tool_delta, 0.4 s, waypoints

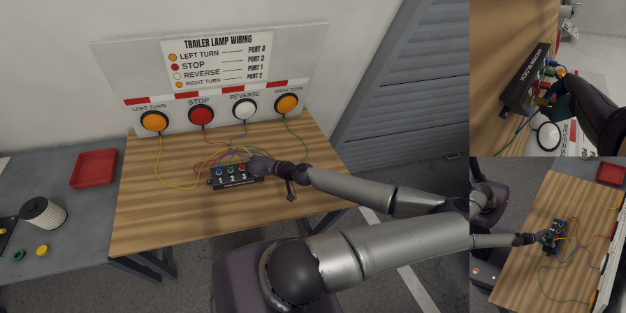R 81 680 500, -16 57 81, -99 -3 -17, 4, tips 18 33 124, 19 59 125, 6 45 63, -10 43 56, -22 42 51. Base. Camera 759, 0 79 62, 100 0 0

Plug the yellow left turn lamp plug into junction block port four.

R504498503498500504496t505537481i505464480m500500500r500500500l500500500 B500500500
